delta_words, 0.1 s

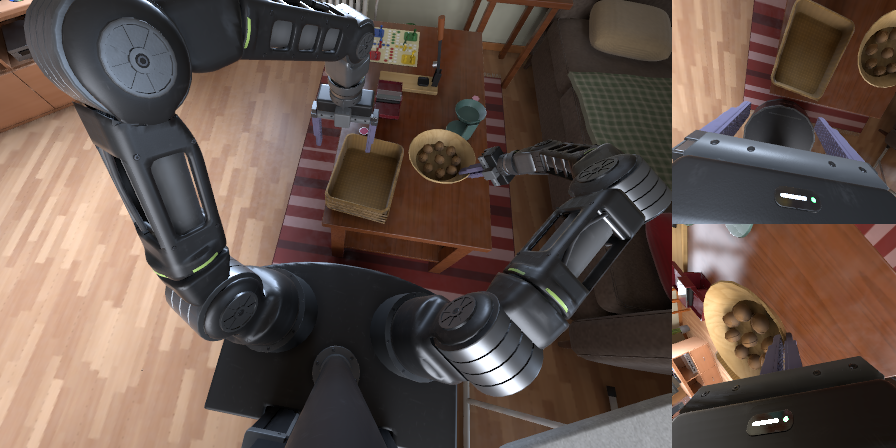R 442 823 540, -39 84 36, 62 54 -57, 5. L 20 560 455, 0 100 0, 99 0 -17, 110. Camera 1439, 0 92 39, 100 0 0

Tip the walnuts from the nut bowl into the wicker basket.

R left 39 up 1 away 27 tipaway 1 ccw 2 close 5 L right 0 tipaway 0
